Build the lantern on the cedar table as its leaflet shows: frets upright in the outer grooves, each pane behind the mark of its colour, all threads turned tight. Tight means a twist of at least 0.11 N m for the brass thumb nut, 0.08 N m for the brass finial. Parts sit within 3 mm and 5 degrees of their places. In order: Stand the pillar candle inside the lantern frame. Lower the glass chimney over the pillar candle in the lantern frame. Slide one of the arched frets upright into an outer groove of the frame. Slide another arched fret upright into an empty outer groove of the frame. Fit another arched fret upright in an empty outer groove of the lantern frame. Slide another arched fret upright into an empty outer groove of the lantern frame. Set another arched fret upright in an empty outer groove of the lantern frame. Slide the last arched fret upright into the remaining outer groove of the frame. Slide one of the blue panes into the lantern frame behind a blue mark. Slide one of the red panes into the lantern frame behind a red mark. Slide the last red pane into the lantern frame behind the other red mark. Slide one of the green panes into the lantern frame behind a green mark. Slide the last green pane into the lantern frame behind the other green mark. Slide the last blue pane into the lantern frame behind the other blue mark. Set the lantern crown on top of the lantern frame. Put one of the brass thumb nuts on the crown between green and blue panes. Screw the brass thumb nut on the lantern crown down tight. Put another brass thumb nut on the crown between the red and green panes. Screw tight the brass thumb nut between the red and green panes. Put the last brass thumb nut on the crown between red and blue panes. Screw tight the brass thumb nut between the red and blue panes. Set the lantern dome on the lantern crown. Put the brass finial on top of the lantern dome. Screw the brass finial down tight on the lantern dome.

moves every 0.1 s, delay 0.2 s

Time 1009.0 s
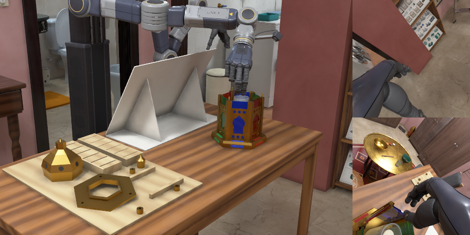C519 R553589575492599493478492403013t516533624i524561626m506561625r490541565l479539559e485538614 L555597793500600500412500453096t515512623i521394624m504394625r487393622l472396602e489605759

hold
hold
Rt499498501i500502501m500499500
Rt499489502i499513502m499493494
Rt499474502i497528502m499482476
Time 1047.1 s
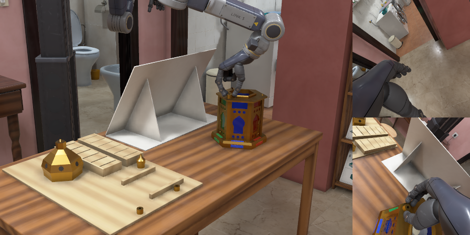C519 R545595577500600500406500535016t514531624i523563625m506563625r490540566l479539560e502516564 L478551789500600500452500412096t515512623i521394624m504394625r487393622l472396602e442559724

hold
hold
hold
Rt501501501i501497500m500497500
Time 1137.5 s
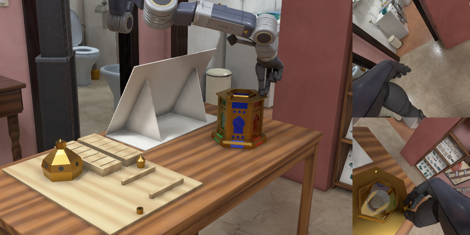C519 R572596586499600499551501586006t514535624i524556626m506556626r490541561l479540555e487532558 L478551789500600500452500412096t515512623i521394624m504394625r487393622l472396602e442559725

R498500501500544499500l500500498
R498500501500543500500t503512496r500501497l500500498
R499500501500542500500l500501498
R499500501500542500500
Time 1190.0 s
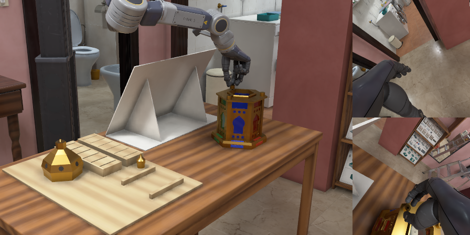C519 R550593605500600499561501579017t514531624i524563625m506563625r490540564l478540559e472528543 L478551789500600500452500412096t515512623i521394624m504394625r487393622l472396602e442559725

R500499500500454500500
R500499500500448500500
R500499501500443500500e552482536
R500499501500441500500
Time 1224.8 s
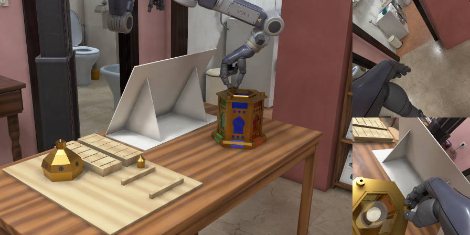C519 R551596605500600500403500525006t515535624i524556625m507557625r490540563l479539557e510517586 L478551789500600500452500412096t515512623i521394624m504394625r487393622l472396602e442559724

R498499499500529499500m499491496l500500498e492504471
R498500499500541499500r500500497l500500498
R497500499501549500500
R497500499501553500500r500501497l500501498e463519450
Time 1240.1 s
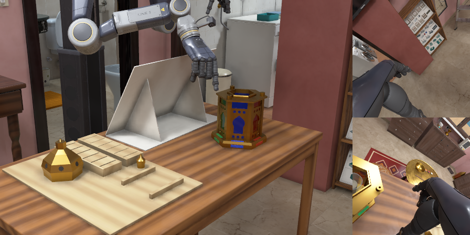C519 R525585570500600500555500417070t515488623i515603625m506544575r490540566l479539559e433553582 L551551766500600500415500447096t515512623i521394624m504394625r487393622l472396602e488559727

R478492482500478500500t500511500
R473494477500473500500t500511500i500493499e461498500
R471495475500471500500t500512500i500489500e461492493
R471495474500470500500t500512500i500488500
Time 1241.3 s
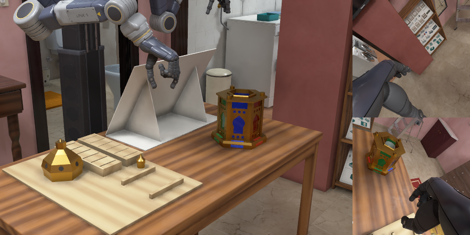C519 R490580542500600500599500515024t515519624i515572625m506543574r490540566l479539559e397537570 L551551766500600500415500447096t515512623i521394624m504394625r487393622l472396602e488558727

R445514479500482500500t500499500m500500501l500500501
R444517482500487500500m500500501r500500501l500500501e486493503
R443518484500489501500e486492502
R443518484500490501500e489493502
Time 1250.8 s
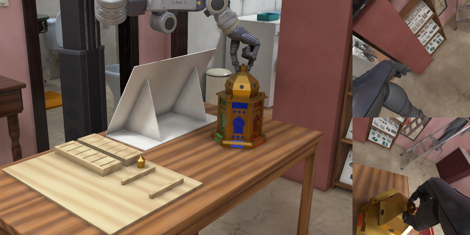C519 R556577589500600499594500534013t515527624i516565625m507545563r490543556l478542551e457527561 L551551766500600500415500447096t515512623i521394624m504394625r487393622l472396602e488559727

Rm500499506l500499503
Rt500499500m500501507r500498507l500499504
Rm500500506r500500504l500499502
Rm500500505r500500502l501498504
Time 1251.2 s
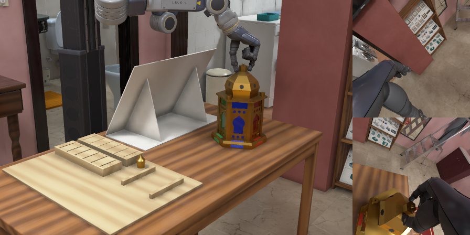C519 R556577589500600499594500534019t515523624i516570626m507544568r490541560l478541554e457527561 L551551766500600500415500447096t515512623i521394624m504394625r487393622l472396602e488559727

Rr500500502l501499504
R499498500r500500502
R499494500m500500501l500500502
R499489500r500500502
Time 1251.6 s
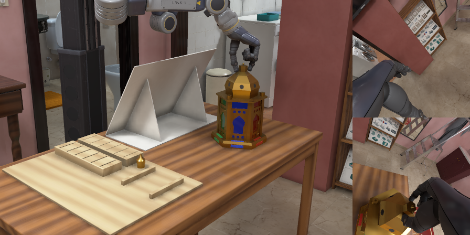C519 R556577589500600499594500534019t515523624i516571626m507544573r490541564l479539559e457526561 L551551766500600500415500447096t515512623i521394624m504394625r487393622l472396602e488559727

R498488500
R498490500r500499501
R499494500r500499501
R499497500
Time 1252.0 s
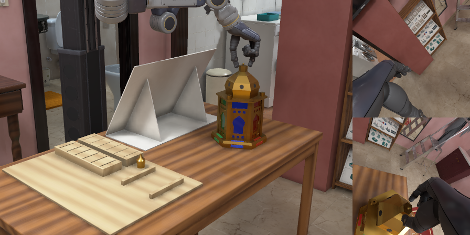C519 R556573589500600499594500534019t515523624i516571626m507544574r490541566l478539560e457525560 L551551766500600500415500447096t515512623i521394624m504394625r487393622l472396602e488559727

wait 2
Rt500499500i499502500m499500501
Rt500492502i501510502m499501510
Rt499479502i502519502m498514535
Rt500471500i505529499m498537547
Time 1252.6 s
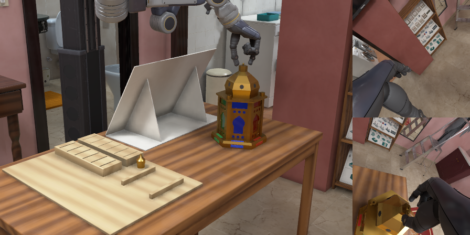C519 R556572589500600499594500534020t515523624i515572626m506544574r490540566l478539560e457525560 L551551766500600500415500447096t515512623i521394624m504394625r487393622l472396602e488559727

Rt500473497i507524497m499557539
Ri506516497m502544518
Rm502526502
Rm502512499
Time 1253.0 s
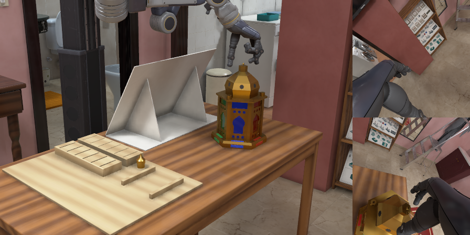C519 R556572589500600499594500534087t515492624i521602625m504587625r490540566l478539560e457525560 L551551766500600500415500447096t515512623i521394624m504394625r487393622l472396602e488559727

hold
R498492500t500508501i500492501m500490500
R497478499t500511501i500488501m500488500e502488494
R487471494t500515501m500488500e492487488
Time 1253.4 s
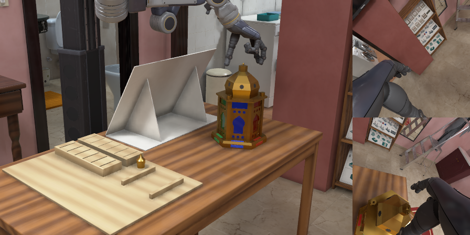C519 R556572589500600499594500534096t515488623i523604625m506605625r490540566l478539560e457524559 L551551766500600500415500447096t515512623i521394624m504394625r487393622l472396602e488559727

R468475487t500512500m500488500e474495485
R452491481t500512500i501494499m500488500e456507487
R445512478t500513500i500491500m500488500e446517495
R443527477t500512500i500490500m500488500e442522503
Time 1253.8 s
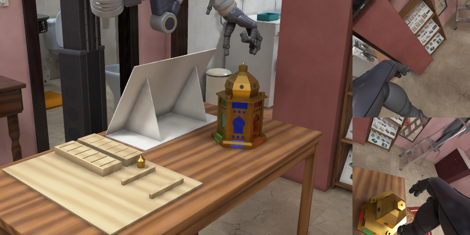C519 R548562585501600499594500534070t515505624i523592626m506588625r490540566l478539560e446522554 L551551766500600500415500447096t515512623i521394624m504394625r487393622l472396602e488559727

R444532477500500501500t500511500i500490500m500489500e441522509
R446532476500501501500t500509500i500489500m500495500e444519514
R448533474t500502500i500489500m500496500e447515518
R450534471t500502500i500494500
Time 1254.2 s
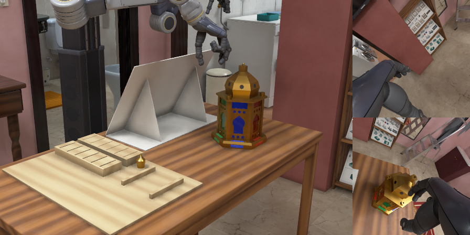C519 R524573575501600499594500534043t515519624i524580626m506573625r490540566l478539560e420532557 L551551766500600500415500447096t515512623i521394624m504394625r487393622l472396602e488559727

R453535468501500501500t500501499i500498499m500497499
R457536465t501509499i500497499m500495499r500501498l500500499
R460537462t500501500i500498500m500499500r500501500l501500500
R463538459500501501500t500506499i500495499m500497499r500500499l501500499e487503510
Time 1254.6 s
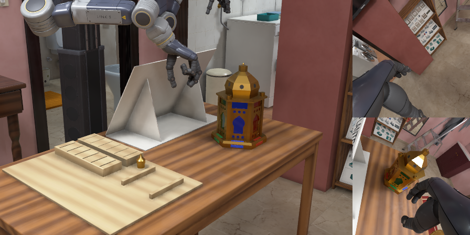C519 R503588562501600500594499533034t515522624i524572625m506570625r490540566l478539560e402537567 L551551766500600500415500447096t515512623i521394624m504394625r487393622l472396602e488559727

R466538458t500497501i500501501m500503501r500500501l500500501e495502505
R468538457i500502500e502503501
R469537457m500503501r500500501e508503498
R475534466i500501500e512503497
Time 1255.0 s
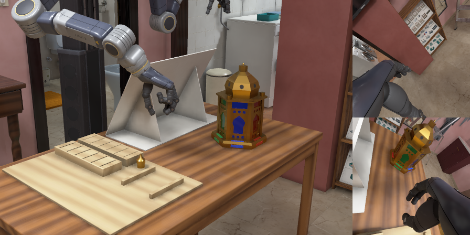C519 R488605544500600500595500532028t515525624i524569625m506569625r490540566l479539559e399538570 L551551766500600500415500447096t515512623i521394624m504394625r487393622l472396602e488559727

R485530481t500499500e514504499
R493522493e510504500
hold
R499501501
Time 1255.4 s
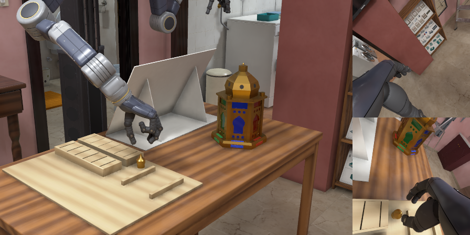C519 R479619532500600500595500532033t515523625i524571625m506571625r490540566l478539560e404540569 L551551765500600500415500447096t515512623i521394624m504394625r487393622l472396602e488558727

hold
hold
hold
hold
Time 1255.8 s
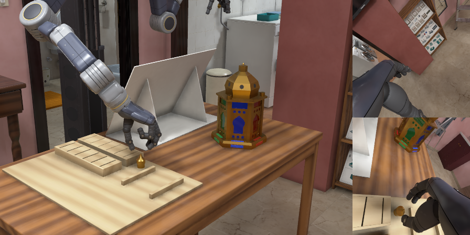C519 R479620532500600500595500532033t515523625i524571626m506571625r490540566l478539560e404540569 L551551766500600500415500447096t515512623i521394624m504394625r487393622l472396602e488559727

R500499501
hold
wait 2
R499507500
R499514500
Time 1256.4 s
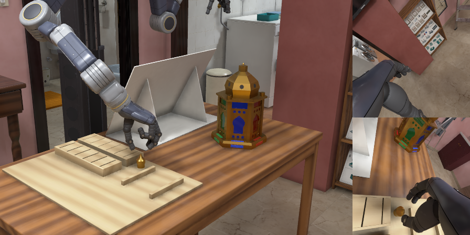C519 R479620532500600500595500532033t515523625i524571626m506571625r490540566l478539560e404540569 L551551766500600500415500447096t515512623i521394624m504394625r487393622l472396602e488559727

R499519500
R499520500
R499518501
R499513501500501500500
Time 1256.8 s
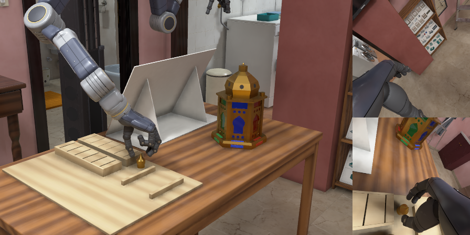C519 R479628531500600500595500532033t515523625i524571626m506571625r490540566l478539560e409542570 L551551766500600500415500447096t515512623i521394624m504394625r487393622l472396602e488559727

R499506501
R499501501500500500500
hold
hold
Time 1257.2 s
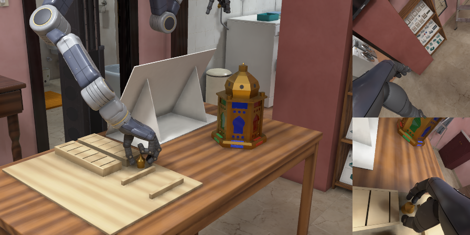C519 R479632532500600500595500532033t515523625i524571626m506571625r490540566l478539560e411543570 L551551766500600500415500447096t515512623i521394624m504394625r487393622l472396602e488559727

Rt500505500i500495500m500495500
Rt500506500
Rt500506500i500494500m500495500
Rt500505500i500494500m500495500
Rt500505500i500494500m500495500
Rt500501499i500499499m500499499
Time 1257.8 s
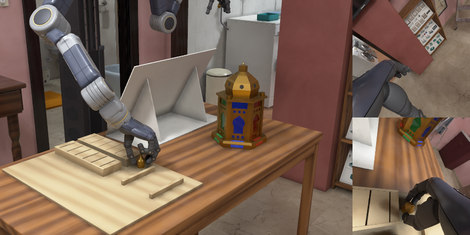C519 R479632532500600500595500532023t515528625i524565626m506566626r490540566l478539560e411543570 L551551766500600500415500447096t515512623i521394624m504394625r487393622l472396602e488559727

Rt500508497i499497498m500497498r500500499l501500499
Rt501515495i499494498m500495497r500500497l501500497
R500498501t502519494i499492498m500492497
R501490501t502517495i499491498r500500497l501500497
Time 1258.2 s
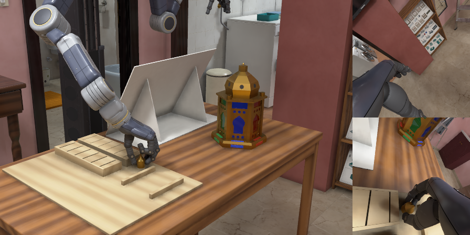C519 R479632532500600500595500532020t515529624i524564625m506564625r490540566l479539559e411543570 L551551766500600500415500447096t515512623i521394624m504394625r487393622l472396602e488559727

R503480503r500500497l501500497
R514468511500499500500r500500497e487492496
R525460519500497500500r500500497l500500498e489490493
R532455524500497500500r500500497l500500498e494490491
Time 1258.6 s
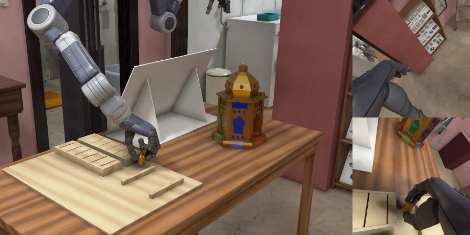C519 R480626532500600500595500532018t515530624i524563625m507564625r490540562l479539556e407541570 L551551766500600500415500447096t515512623i521394624m504394625r487393622l472396602e488559727

R534454526500497500500e499489489
R535454527500497500500r500501497l500501498e504488486
R535455527501497499500e510487484
R535455527501497499500e515486482
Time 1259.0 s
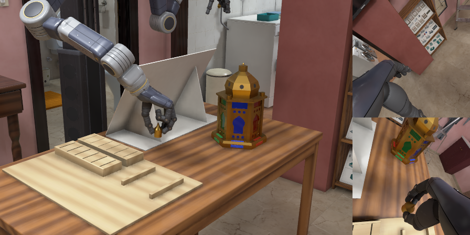C519 R494606543499600500593501536018t515530624i524563625m507564625r491540559l479539553e406537565 L551551766500600500415500447096t515512623i521394624m504394625r487393622l472396602e488559727

R535455527500497500500r499501499l500501499e520485481
R537457529500497500500e526485482
R539460530500497500500e532484483
R540462531500496499500r500502499l500501499e537483484
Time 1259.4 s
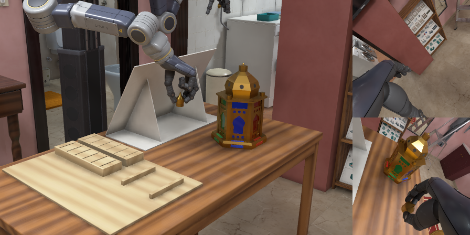C519 R510587554499600500591501540018t515530624i524563625m507564625r490541557l479541552e414530557 L551551766500600500415500447096t515512623i521394624m504394625r487393622l472396602e488559727

R541464531500496499500e541483487
R543467532501496499500e545482490
R544470533501496500500
R544471534500497500500
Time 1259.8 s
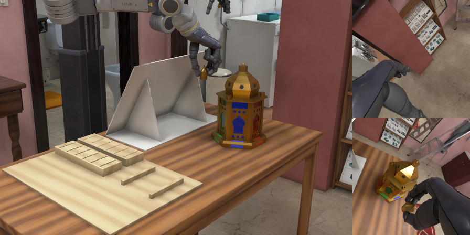C519 R528571568500600500589500546018t515530624i524563625m507564625r490543556l478542551e432522551 L551551766500600500415500447096t515512623i521394624m504394625r487393622l472396602e488559727

R544474534500497499500
R542486533500496499500e548486510
R537500530500496499500e542491514
R523513518
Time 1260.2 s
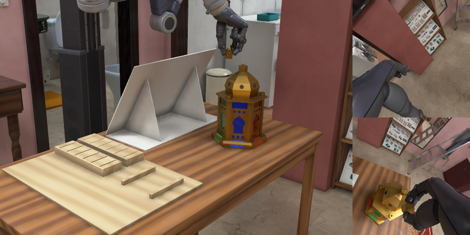C519 R548560582499600501586500551018t515530624i524563625m507564625r490543556l478542551e454515553 L551551766500600500415500447096t515512623i521394624m504394625r487393622l472396602e488559727

R508520507
R499515500
R497505499
hold
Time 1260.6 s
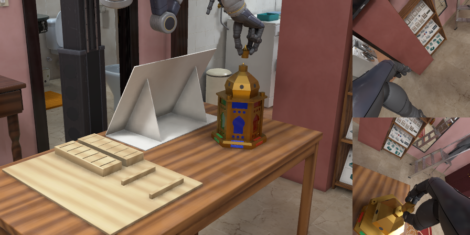C519 R557566589499600500585501553018t515530624i524563625m507564625r490543556l478542551e461517557 L551551766500600500415500447096t515512623i521394624m504394625r487393622l472396602e488559727

hold
R498500500500500501500
R498501500501500501500
R498501500501500501500
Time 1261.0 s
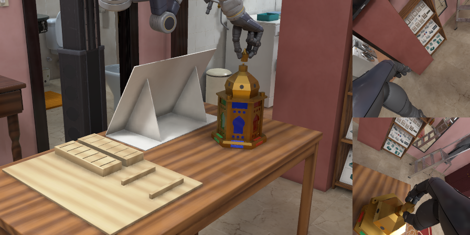C519 R557567589500600500585500553018t515530624i524563625m507564625r490543556l478542551e460517557 L551551766500600500415500447096t515512623i521394624m504394625r487393622l472396602e488559727

hold
hold
hold
hold
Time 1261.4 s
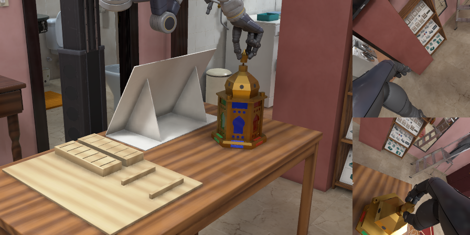C519 R556567589498600501585501553018t515530624i524563625m507564625r490543556l478542551e461517557 L551551766500600500415500447096t515512623i521394624m504394625r487393622l472396602e488559727

hold
R498499500
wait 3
R498501500501500498500t503515496i498491497m499492497
R497503500501500497500
R497504500
R498503500500500499500
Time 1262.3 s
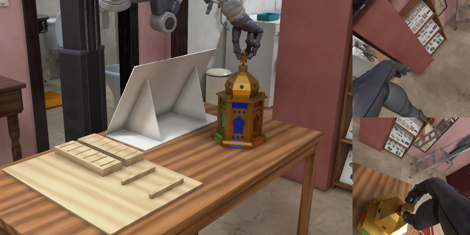C519 R556568589500600502585499553018t516530624i524563625m506564625r490543556l478542551e459519557 L551551766500600500415500447096t515512623i521394624m504394625r487393622l472396602e488559727

R499503500
R499501500t501516495m500494498
hold
hold
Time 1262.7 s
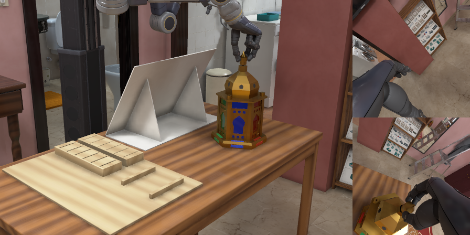C519 R556569589501600502585498553018t517530624i524563625m506563625r490543556l478542551e459519557 L551551766500600500415500447096t515512623i521394624m504394625r487393622l472396602e488558727

Rt500514496
R499500500500502500500t500513497i499492498m500495498
R499500501499515501500t499512497
R499499501498530501500t499511497i499493498e495509502
R499499501498539501500t500511497e496522511
R499499500499542500500m500495498
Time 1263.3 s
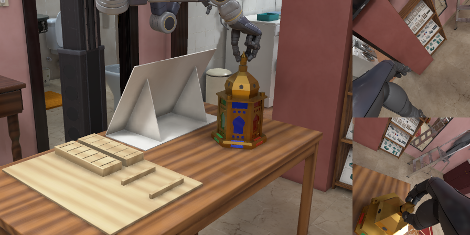C519 R556569589500600501592500539019t515530624i524563625m506564625r490543556l478542551e457521557 L551551766500600500415500447096t515512623i521394624m504394625r487393622l472396602e488559727

R499499500500545500500t502511497
R499500500500549500500
R500499500500552500500
R500499500499555500500e536501529
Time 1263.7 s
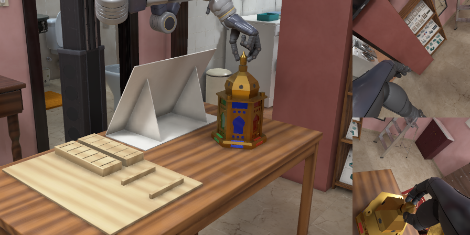C519 R556569589499600500597501476019t515530624i524563625m506564625r490543556l478542551e460528564 L551551766500600500415500447096t515512623i521394624m504394625r487393622l472396602e488559727

R499499500499558500500
R499499500499559500500e545487536
R499499500499559500500
R499499500500556500500
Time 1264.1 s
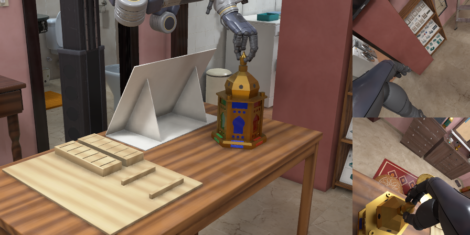C519 R556569589500600501547501412019t515529624i524563625m506564625r490543556l478542551e476527577 L551551766500600500415500447096t515512623i521394624m504394625r487393622l472396602e488559727

R498499500500552500500e535478542
R498499500500546500500
R498498500500538500500
R498498500500529500500
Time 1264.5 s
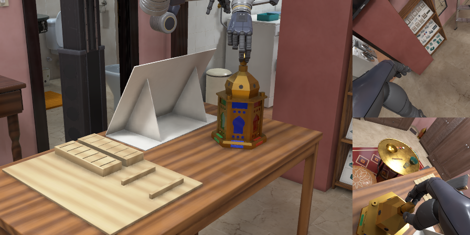C519 R556569589500600500469500405019t515529624i524563625m506564625r490543556l478542551e491519595 L551551766500600500415500447096t515512623i521394624m504394625r487393622l472396602e488558727

R498499500500515500500
hold
hold
hold
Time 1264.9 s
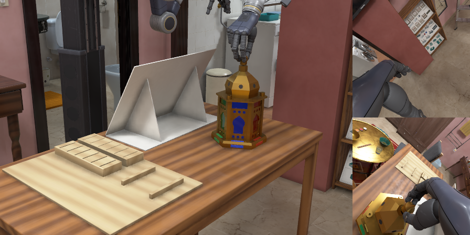C519 R556569589500600500438500421019t515529624i524563625m506564625r490543556l478542551e496512603 L551551766500600500415500447096t515512623i521394624m504394625r487393622l472396602e488559727

hold
hold
hold
R497498500
hold
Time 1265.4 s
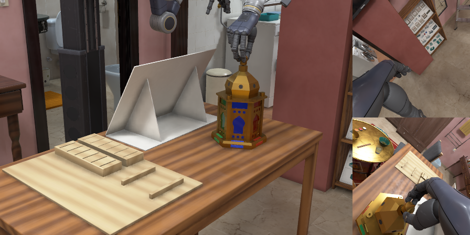C519 R556569589500600500439500421019t515530624i524563625m506564625r490543556l478542551e496512603 L551551766500600500415500447096t515512623i521394624m504394625r487393622l472396602e488558727

R497499499
hold
hold
Rt502507498i499496499m500498499
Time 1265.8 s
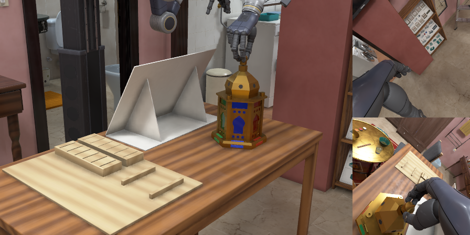C519 R556569589500600500439500421019t515529624i524563625m506564625r490543556l478542551e496513602 L551551766500600500415500447096t515512623i521394624m504394625r487393622l472396602e488558727

R498499499500498500500t500501500i500499500m500499500
R498499499500491500500t500499500i500501500m500501500
R498499499500483500500t500498500i500503500m500503500
R498499500500472500500t500498500
R498499500500462500500e478521467
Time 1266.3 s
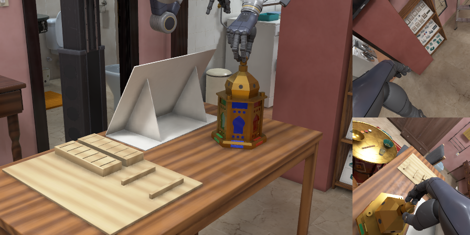C519 R556569589500600500450500414022t515527625i524565625m506565625r490543556l478542551e493516598 L551551766500600500415500447096t515512623i521394624m504394625r487393622l472396602e488558727

R497500499500455500500
R497500499500449500500i500501500r500498504l500499504
R498499500500445500500r500499504l500499503e463512458
R498499500500443500500
